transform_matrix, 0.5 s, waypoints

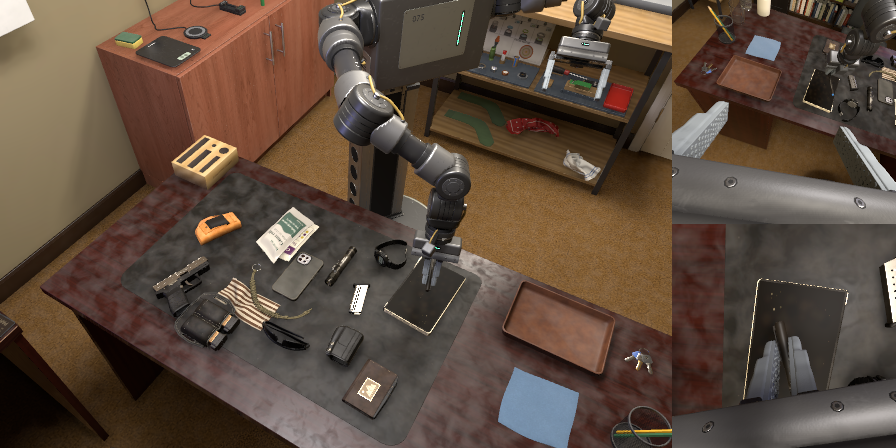R 640 -261 857, 25 -19 -95, -61 -79 0, 11. L 479 175 1187, 57 -55 -62, -71 -70 -3, 110. Base. Camera 1240 -779 1890, -61 27 -74, 40 92 1
right matrix: 0.754 -0.607 0.249 0.640 -0.577 -0.794 -0.189 -0.261 0.312 -0.001 -0.950 0.857; gripper: 0.011
left matrix: 0.416 -0.712 0.565 0.479 -0.454 -0.702 -0.549 0.175 0.788 -0.028 -0.616 1.187; gripper: 0.110
base: 0.000 0.000 0.000

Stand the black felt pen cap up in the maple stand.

right matrix: 0.754 -0.607 0.249 0.640 -0.577 -0.794 -0.189 -0.260 0.312 -0.001 -0.950 0.857; gripper: 0.000
left matrix: 0.416 -0.712 0.566 0.479 -0.454 -0.702 -0.549 0.175 0.788 -0.029 -0.616 1.187
base: 0.000 0.000 -0.018
